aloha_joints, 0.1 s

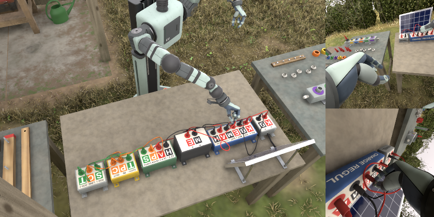R joints 103 17 45 73 21 17 -112, 700 -141 91, 61 -48 -63, 48 86 -19, 0, tips 10 30 105, 14 44 105, 6 38 53, -9 35 47. L joints 169 19 -67 127 -57 -24 -22, 344 374 254, 6 -54 -84, -99 -12 0, 14, tips 13 -21 105, 12 -58 105, 6 -37 63, -8 -34 56. Torso joints 713. Base. Camera 906 -945 1238, -39 43 -81, 74 67 0
[2.953, 0.339, -1.167, 2.220, -0.990, -0.420, -0.389, 0.18, 0.013, -0.021, 0.105, 0.012, -0.058, 0.105, 0.006, -0.037, 0.063, -0.008, -0.034, 0.056, 1.804, 0.291, 0.789, 1.269, 0.361, 0.301, -1.961, 0.00, 0.010, 0.030, 0.105, 0.014, 0.044, 0.105, 0.006, 0.038, 0.053, -0.009, 0.035, 0.047, 0.713, 0.000, 0.000, 0.000]

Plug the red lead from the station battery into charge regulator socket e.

[2.951, 0.331, -1.157, 2.219, -0.988, -0.417, -0.377, 0.18, 0.013, -0.021, 0.105, 0.012, -0.059, 0.105, 0.006, -0.037, 0.062, -0.008, -0.034, 0.055, 1.776, 0.291, 0.772, 1.247, 0.361, 0.272, -1.968, 0.00, 0.015, 0.049, 0.098, 0.017, 0.029, 0.099, 0.006, 0.038, 0.053, -0.009, 0.035, 0.047, 0.712, 0.000, 0.000, 0.000]
